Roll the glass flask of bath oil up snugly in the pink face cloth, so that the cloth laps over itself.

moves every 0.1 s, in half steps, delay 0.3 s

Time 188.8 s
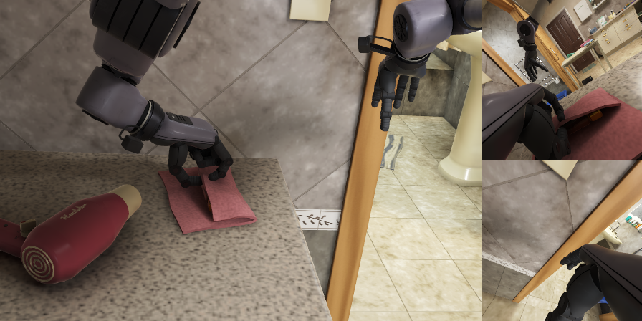C527 R574602512500600500513500599096t515488623i526605624m505606625r484606622l460602603e602520418 L495623470529595509410530470010t516472609i522437609m505456570r489459562l473461556e478536401

L483486494498500510500
L475476488497500508500
L464484479497500514500
L462500473495500521500
L462508473493500522500
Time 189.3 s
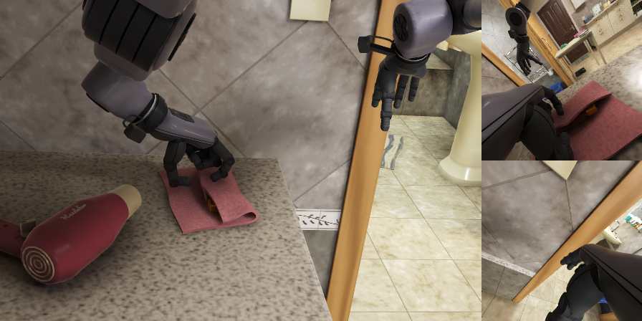C527 R574602512500600500513500599096t515488623i526605624m505606625r484606622l460602603e603520418 L491621469518598506407519469017t516476608i523431609m505456574r489460566l473462560e476537394

L466508477492500521500
L479504486
L493502493
hold
hold
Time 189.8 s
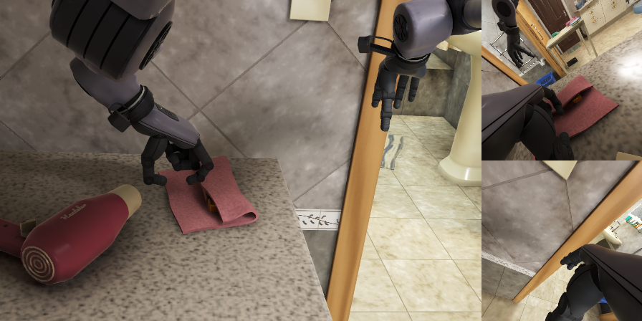C527 R574602512500600500513500599096t515488623i526605624m505606625r484606622l460602603e603520418 L481621462501600500405501468017t516476608i523431609m505456574r489460566l473462560e473537388

L515496502502500493500t500502500i500498500
L531494504503500486500t500506500i501494500
L541492506505500482500t500509501i501491500
L539492507507500480500t500510505i501490505
L539496507507500480500t500509507i501492508
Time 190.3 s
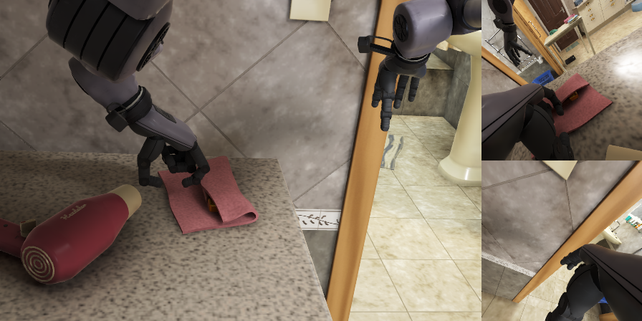C527 R574602512500600500513500599096t515488623i526605624m505606625r484606622l460602603e602520418 L482621462502600501405502468018t516476608i523431609m505456574r489460566l473462560e473537387

L538502509508500479500i501494507
L536510510508500476500t499503504
L532514511507500478500t500501502
L531514510505500485500
L531512510
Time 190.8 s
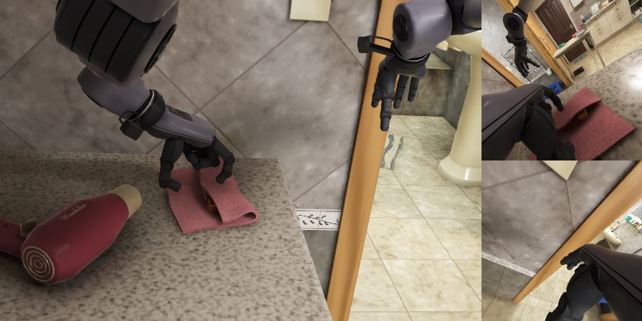C527 R574602512500600500513500599096t515488623i526605624m505606625r484606622l460602603e602520418 L494620464521598507407522469039t516490615i524417618m505456574r489460566l473462560e475537390

L525508507
L518502505
L517500504
L514500503
L497498500499500501500
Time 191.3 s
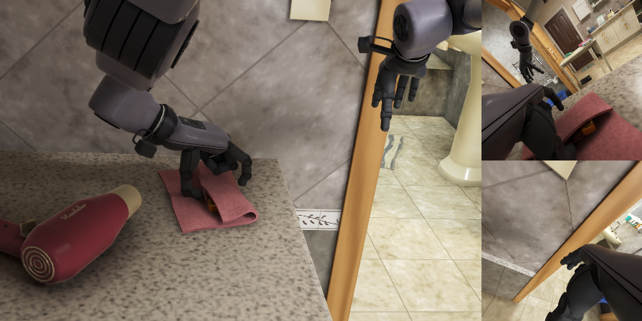C527 R574602512500600500513500599096t515488623i526605624m505606625r484606622l460602603e602520418 L501623467530595510410531470040t515491617i524416618m505456574r489460566l473462560e479538394

L476494495498500504500
L465488491495500513500
L466484493495500518500
L483488496
L493496498498500504500
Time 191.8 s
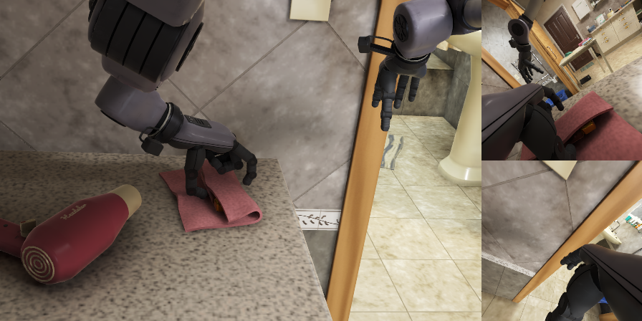C527 R574602512500600500513500599096t515488623i526605624m505606625r484606622l460602603e603520418 L500622467527596509409529470040t516491617i524416618m505456574r489460566l473462560e478538392

L497500500
hold
L497500500t500498498i500502498
L483500499498500507500t500495493i500505493
L469500499497500511500t500492492i500508492
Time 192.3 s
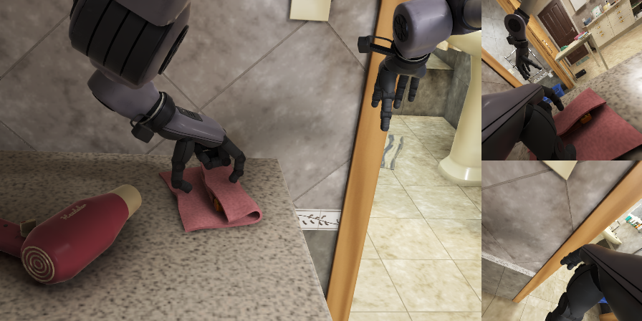C527 R574602512500600500513500599096t515488623i526605624m505606625r484606622l460602603e602520418 L497620466520598506407521469040t516491617i524416618m505456574r489460566l473462560e477538390

L462504497495500513500t500490495i499509495
L462508494497500511500t500492498
L464510493497500511500t500492498i499508498m500500499r500500499l500500499
L465510489497500511500t500499500i500501500m500501500l500501500
L478506493497500508500t500498500i500502500
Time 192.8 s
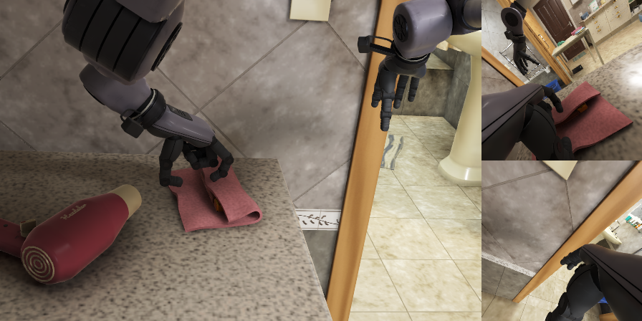C527 R574602512500600500513500599096t515488623i526605624m505606625r484606622l460602603e603520418 L489621465513599504406513469023t516480609i523427610m505456574r489460566l473462560e475537390

Lt500496499i499507498m500500499r500500499l500500499
Lt500502500i500501500m500499500r500500501l500499500
Lt500501500i500500501m500500501r500500501
Li500497501m500500501l500500501
Lt500499500
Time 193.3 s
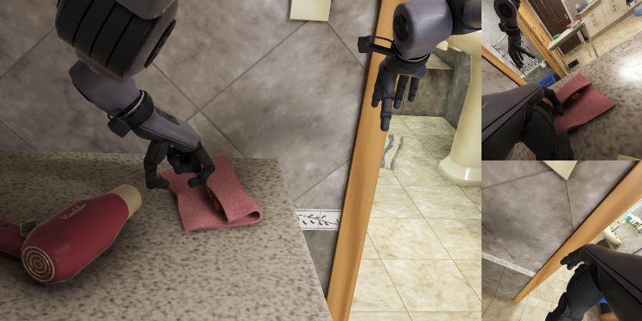C527 R574602512500600500513500599096t515488623i526605624m505606625r484606622l460602603e603520418 L484623463507600502405507468014t516474608i523434608m505457573r489460565l473463559e474537390

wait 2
L503508500502500493500
L507516502505500487500
L510520502506500483500
L510518502505500485500
hold
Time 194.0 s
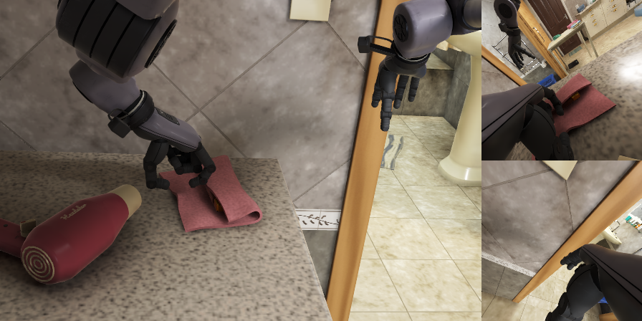C527 R574602512500600500513500599096t515488623i526605624m505606625r484606622l460602603e602520418 L484623463508600502405509469017t516476608i523431609m505456574r489460566l473462560e474537391

L503504503502500496500
hold
hold
L500500500i500500501
L499502499
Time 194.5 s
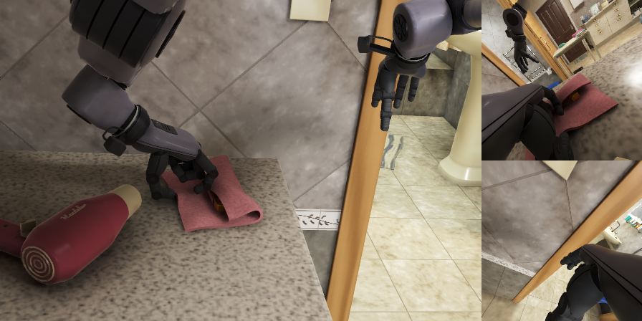C527 R574602512500600500513500599096t515488623i526605624m505606625r484606622l460602603e602520418 L486626464519598506407519469017t516476608i523432609m505456574r489460566l473462560e475536396

L500506500
L500510500
L500500500
hold
hold
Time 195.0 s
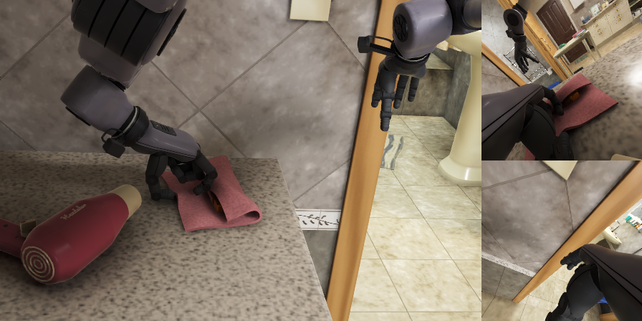C527 R574602512500600500513500599096t515488623i526605624m505606625r484606622l460602603e602520418 L486627464519598506407520469017t516476608i523432610m505456574r489460566l473462560e476536397

hold
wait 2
Li500499499
L503504500
L504508502500498503500
hold
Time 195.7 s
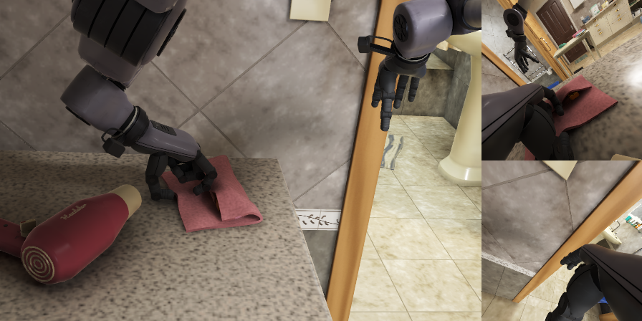C527 R574602512500600500513500599096t515488623i526605624m505606625r484606622l460602603e602520418 L486627464519598506407520469017t516476608i523432610m505456574r489460566l473462560e476536397

hold
Li500500501
hold
Lt500498500i500501501
Lt500495500i500504500
Li500505500
Li500505500
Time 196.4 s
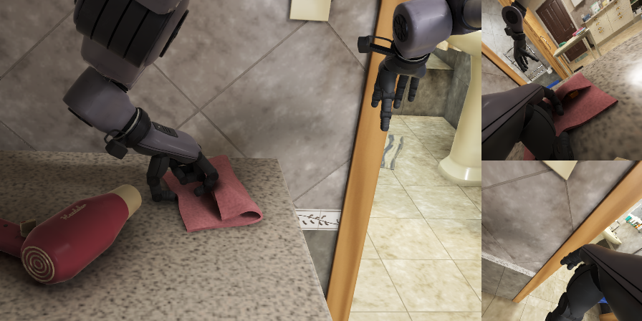C527 R574602512500600500513500599096t515488623i526605624m505606625r484606622l460602603e602520418 L487628464518598506407519468017t516476608i523432610m505456574r489460566l473462560e476536397

Li500505500
Lt500499500i500505500
Lt500498500i500505500
Lt500497500i500505500
Lt500496500i500505500
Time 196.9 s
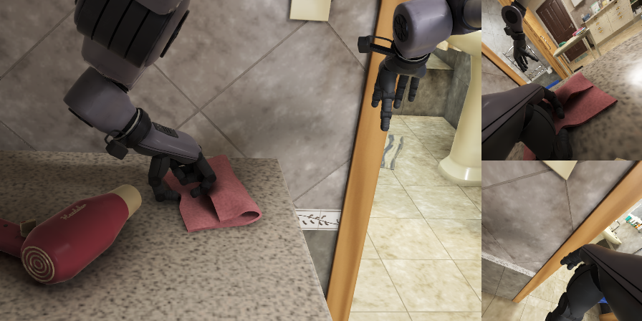C527 R574602512500600500513500599096t515488623i526605624m505606625r484606622l460602603e602520418 L487628464518598506407519468008t516471608i522439610m505456574r489460566l473462560e476536397

Lt500496500i500505500
Lt500496500i500505500
Lt500495500i500506499
Li500502499
Lt500497498i500504497
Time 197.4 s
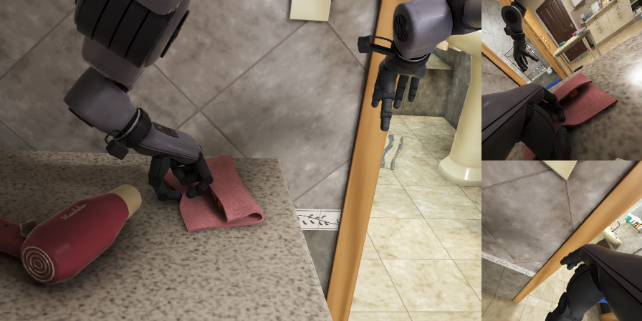C527 R574602512500600500513500599096t515488623i526605624m505606625r484606622l460602603e602520418 L487628464518598506407519468001t516467609i521446611m505456574r489460566l473462560e476536397

Lt500495497i499506497m500500498r500500498l500500498
Lt500493496i499508495m500500497r500500497
Lt501493497m500500497r500500497l500500497
L500502500m500500497r500500497
Lm500500497r500500497l500500498
Lm500500497r500500497l500500498
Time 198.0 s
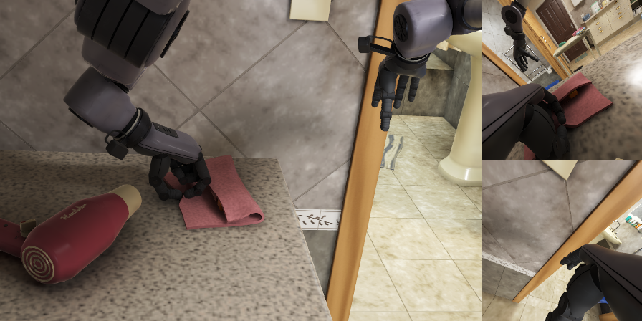C527 R574602512500600500513500599096t515488623i526605624m505606625r484606622l460602603e602520418 L487628464518598506407519468000t515465608i521449609m505456572r489460564l473462558e476536397

Lm500500497r500500497l500500498
Lm500500497r500499497l500500498
Lm500500497r500499497l500499498
L500502500m500500497l500499498
Lr500499498l500499498
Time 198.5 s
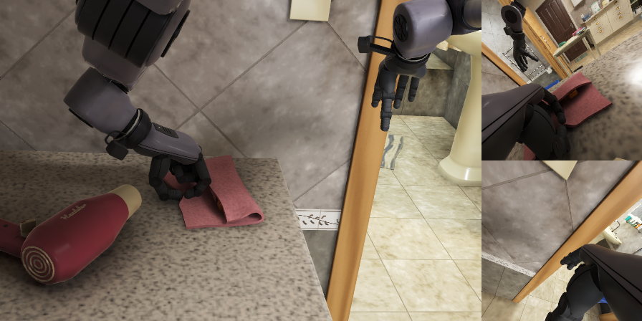C527 R574602512500600500513500599096t515488623i526605624m505606625r484606622l460602603e602520418 L487628464518598506407519468000t515465608i521449609m505456567r489460559l473462554e476536397

Lm500499498
Lr500498499l500499499
hold
Ll500499499
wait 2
L501494501497502511500
L506486503493502522500
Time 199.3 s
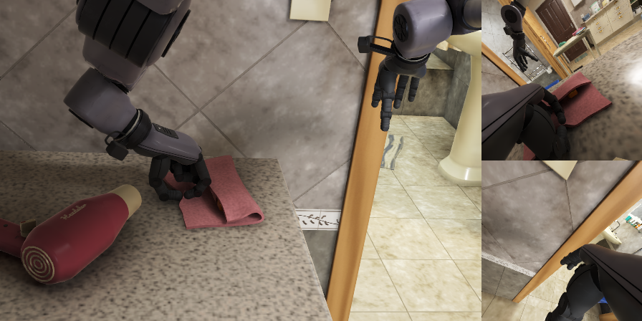C527 R574602512500600500513500599096t515488623i526605624m505606625r484606622l460602603e602520418 L487628464518598506407519468000t515465608i521449609m505455563r488457556l472460551e477536397

L510482505490500528500
L508480506490498528500
L508478509490500531500i500506497
L512478508490500531500
L515478511492500529500
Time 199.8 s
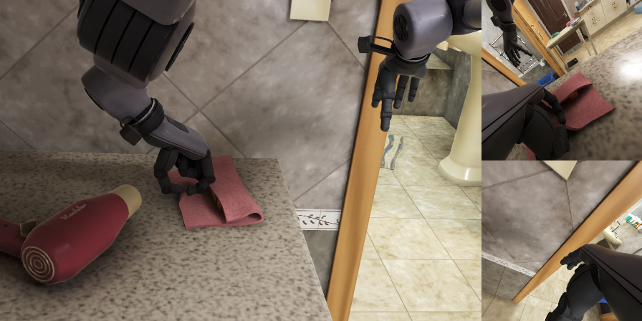C527 R574602512500600500513500599096t515488623i526605624m505606625r484606622l460602603e602520418 L487625465500600500405500468000t515465608i521449609m505455563r488457556l472460551e479539391

L515480511492500527500
L510486508494500517500
hold
hold
hold
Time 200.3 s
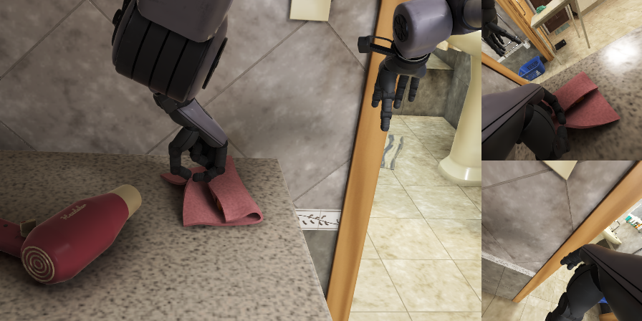C527 R574602512500600500513500599096t515488623i526605624m505606625r484606622l460602603e602520418 L490620467478597492408476469000t515465609i521449609m505455563r488457556l472460551e487542390

hold
L508488503500500503500
L520476507
L529470508500500503500
L531474510498500504500
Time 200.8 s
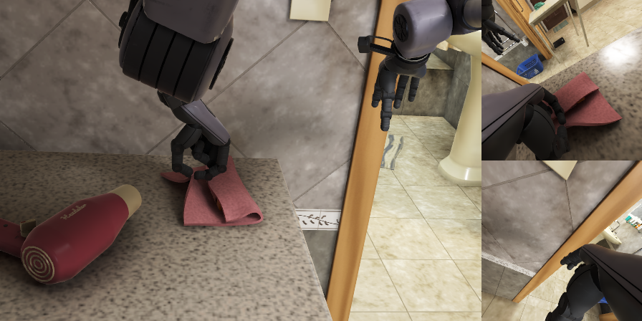C527 R574602512500600500513500599096t515488623i526605624m505606625r484606622l460602603e602520418 L490619467477597492408476469000t515465609i521449609m505455563r488457556l472460551e488542391

L532482511497500508500
L536490513495500510500
L539502513495500513500
L539510513494500517500
L535518511495500518500
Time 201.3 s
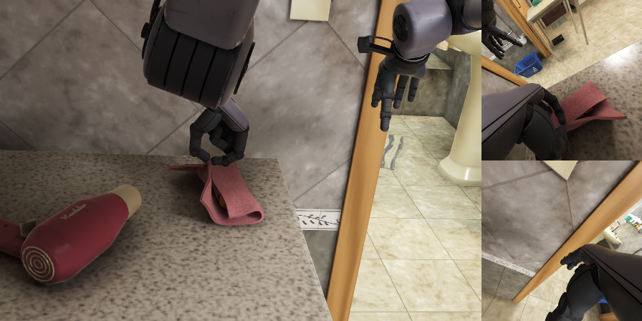C527 R574602512500600500513500599096t515488623i526605624m505606625r484606622l460602603e602520418 L498613470471595490410470469000t515465609i521449609m505455563r488457556l472460551e495544392

L531524510495500518500
L525526507495502515500
L521524505495502513500
L511516503
L504506502500500503500
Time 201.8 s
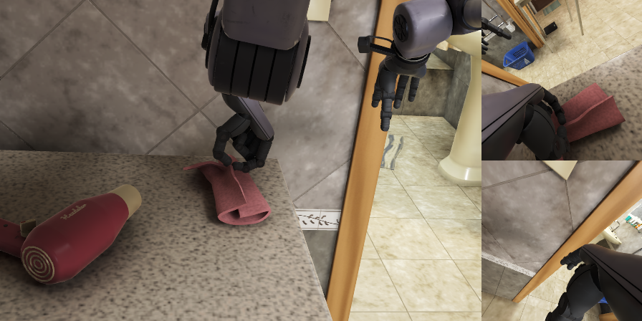C527 R574602512500600500513500599096t515488623i526605624m505606625r484606622l460602603e602520418 L505617472459590486415457471000t515465609i521450609m505455563r488457556l472460551e508545397

hold
hold
hold
hold
hold
L501494501497500514500
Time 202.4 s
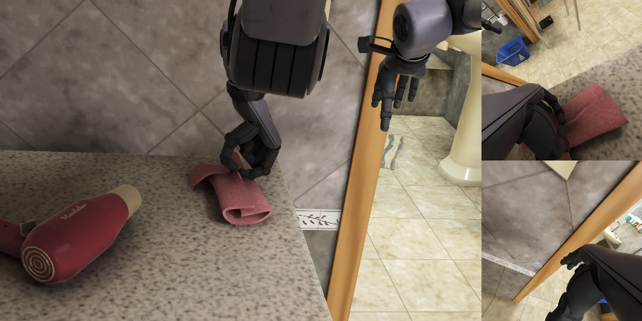C527 R574602512500600500513500599096t515488623i526605624m505606625r484606622l460602603e602520418 L507620473455588485416453472000t515465609i521450609m505455563r488457556l472460551e513544400

L506488503493500525500
L515486505490500528500
L515492505492500527500
L520498507492500524500
L521500505495500518500
L515500505497500511500
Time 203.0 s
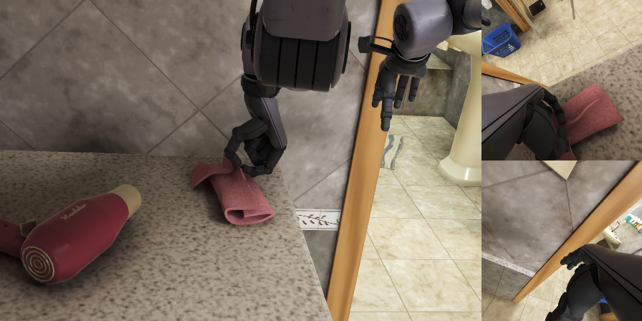C527 R574602512500600500513500599096t515488623i526605624m505606625r484606622l460602603e603520418 L508617473442579480425439475000t515465609i521450609m505455563r488457556l472460551e518543403

hold
hold
hold
hold
hold
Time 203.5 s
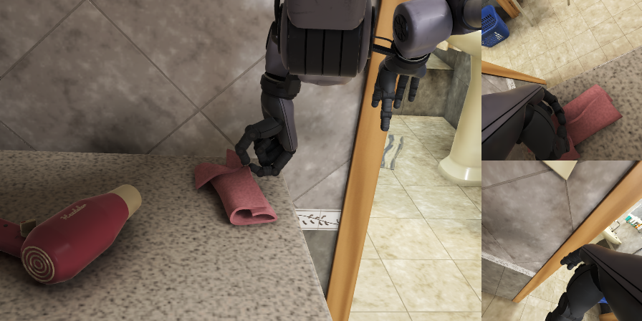C527 R574602512500600500513500599096t515488623i526605624m505606625r484606622l460602603e602520418 L511617474434572478432430477000t515465609i521450609m505455563r488457556l472460551e525540407

L506502503499500501500
L513504505498500504500
L517504506
L517504504500500503500i499506497
L510504502500500503500
L504502502t501493497
hold
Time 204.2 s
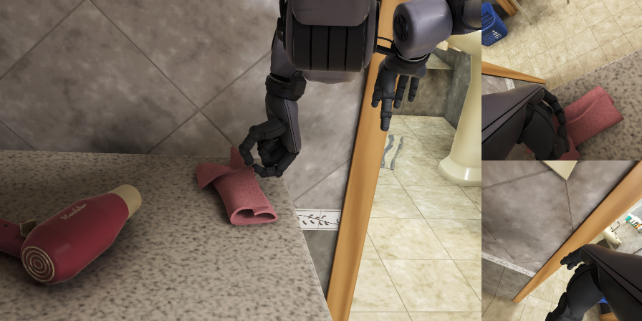C527 R574602512500600500513500599096t515488623i526605624m505606625r484606622l460602603e603520418 L513618475433570477433429478000t515465609i521450609m505455563r488457556l472460551e528539409

hold
Lt502493497
hold
L500504500
L501508501
L504510502
L504510502
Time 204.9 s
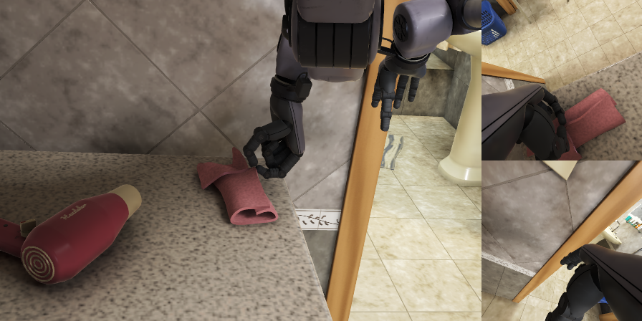C527 R574602512500600500513500599096t515488623i526605624m505606625r484606622l460602603e602520418 L514618475432569477434428478000t515464609i521450610m505455563r488457556l472460551e528539410

hold
hold
hold
hold
Lt502495498i500503497m500500501r500501501l500500501
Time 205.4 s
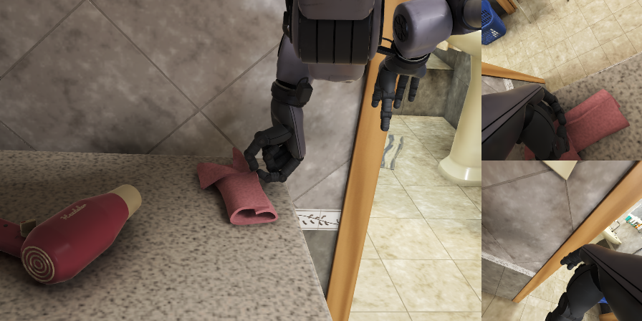C527 R574602512500600500513500599096t515488623i526605624m505606625r484606622l460602603e603520418 L514620475432569477434428478000t515464609i521450610m505455563r488457556l472460551e528538411

L501500501500500497500t501502499i501494499m500501505r500502505l500501504
L503500500502500496500t501510501i502484500m500502508r500503507l500500506
L501498501503500494500t500512501i501483501m500500506r500501505l501502507
L501498499502500496500i501488501m500500506r500501506
L500498500502500496500t500504499m500500504
L501498501500500494500m500500503
L501496501502500493500
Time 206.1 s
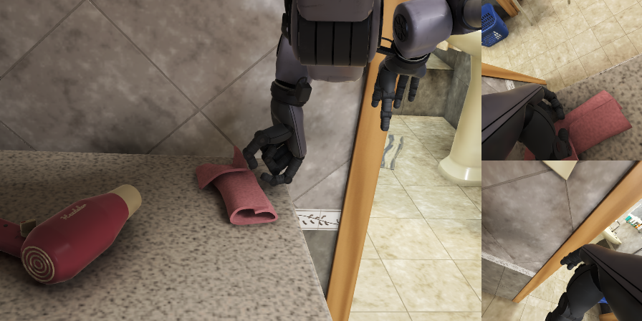C527 R574602512500600500513500599096t515488623i526605624m505606625r484606622l460602603e602520418 L515620475434571478432430477010t515472609i522437609m505457570r489460562l473461557e528539410

L500476506505500485500
L497458508508500473500
L485458513511500468500
L474470519511500465500
L466478523510500464500
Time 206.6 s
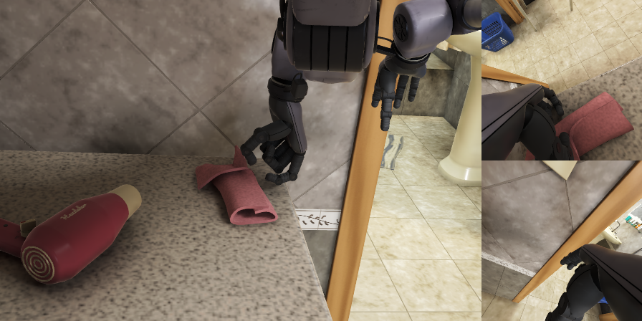C527 R574602512500600500513500599096t515488623i526605624m505606625r484606622l460602603e603520418 L516617476441578480426437475017t515476608i523432610m505456574r489460566l473462559e524541406

L463478525510500464500
L461478525512498462500
L464480522510498466500
L475488514507500478500
hold
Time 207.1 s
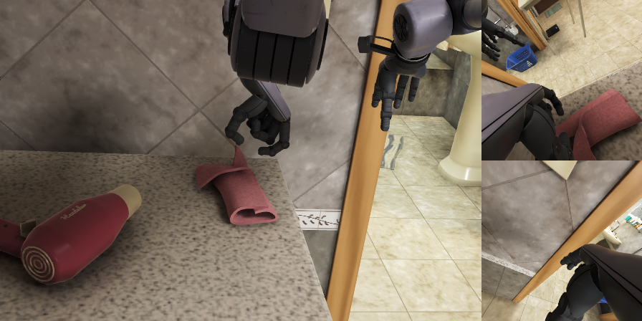C527 R574602512500600500513500599096t515488623i526605624m505606625r484606622l460602603e603521418 L510610482467594489411466470017t515476608i523432610m505456574r489460566l473462559e507542404

L503500500
hold
L499500499500496500500
L496504496503484497500
L492506494506470495500
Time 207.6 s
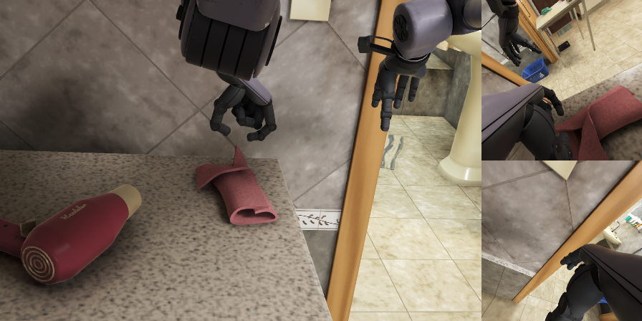C527 R574602512500600500513500599096t515488623i526605624m505606625r484606622l460602603e603520418 L506608484480598493407479469017t515476608i523432610m505456574r489460566l473462559e500541405

L489508491507464493500
L490506492507462493500
L492506491507462493500
L490506492507462493500
L489508491507462493500
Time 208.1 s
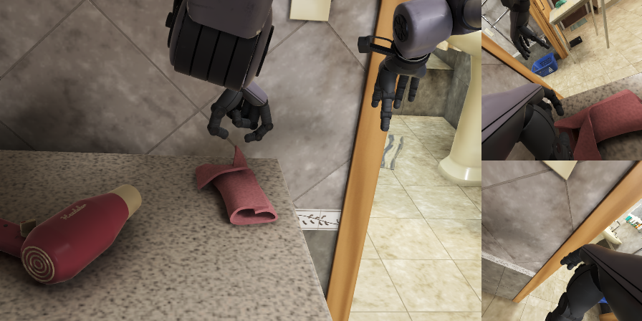C527 R574602512500600500513500599096t515488623i526605624m505606625r484606622l460602603e602520418 L505609483484598493414483452017t515476608i523432610m505456574r489460566l473462559e497543399

L490508492509462495500
L492508491509462495500
L492508491507462493500
L492506491507462493500
L492506491506462495500
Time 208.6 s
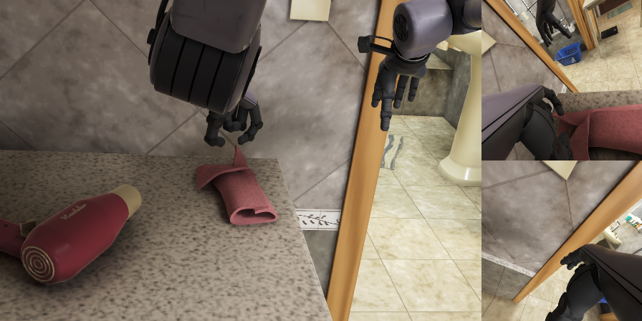C527 R574602512500600500513500599096t515488623i526605624m505606625r484606622l460602603e603520418 L503611481492600495434491425017t515476608i523432610m505456574r489460566l473462559e495545388

L492508491507462496500
L492508491509462495500
L492508491509462495500
L491510490509462498500
L491512490508462500500
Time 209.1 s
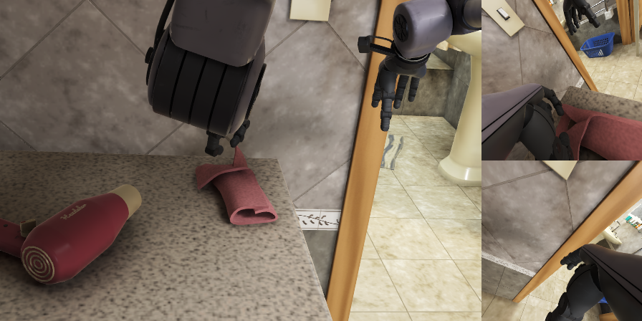C527 R574602512500600500513500599096t515488623i526605624m505606625r484606622l460602603e603520418 L501612479498600500463499407017t515476608i523432610m505456574r489460566l473462559e496546379

L489512488508462500500
L488512490508462500500
L488514490510462502500
L489514491510462502500
L491514490510462502500
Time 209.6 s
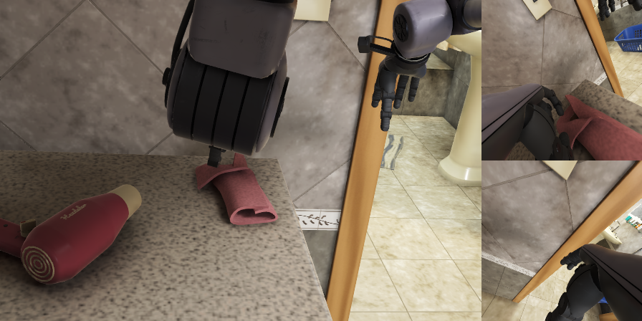C527 R574602512500600500513500599096t515488623i526605624m505606625r484606622l460602603e603520418 L498615477499600508500508400017t515476608i523432610m505456574r489460566l473462559e502547371

L491512490510462502500
L491512490510464502500
L495508494506476500500
hold
hold
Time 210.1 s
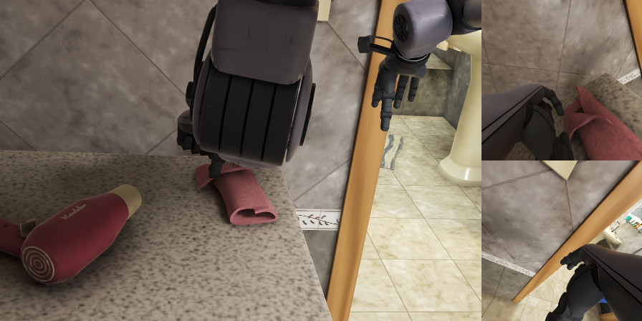C527 R574602512500600500513500599096t515488623i526605624m505606625r484606622l460602603e602520418 L495618475495599514530515406017t515476608i523432610m505456574r489460566l473462559e507548368

hold
L499518496507490505500
L502536496512482508500
L504540499513486505500
L501530507508496503500
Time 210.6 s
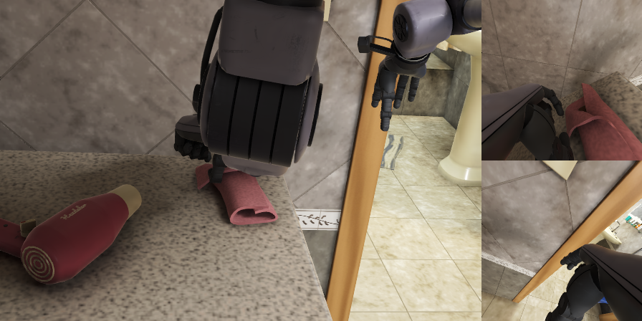C527 R574602512500600500513500599096t515488623i526605624m505606625r484606622l460602603e603520418 L494619474493598516540518410017t515476608i523432610m505456574r489460566l473462559e508548368

L495516515
L495506518
L495500513
hold
L500500500
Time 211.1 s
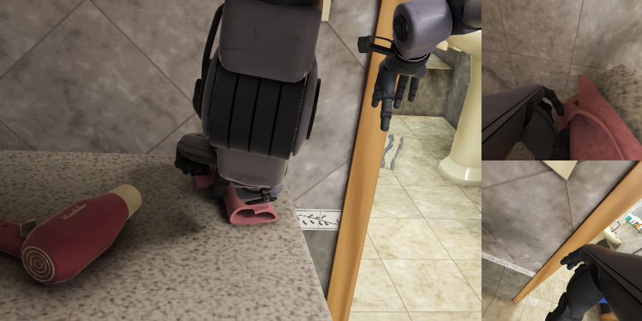C527 R574602512500600500513500599096t515488623i526605624m505606625r484606622l460602603e602520418 L494626476487597523546526415017t515476608i523432610m505456574r489460566l473462559e508548374

hold
hold
hold
Lt500497500i500503500
Lt500495500i499505500
Li500505500
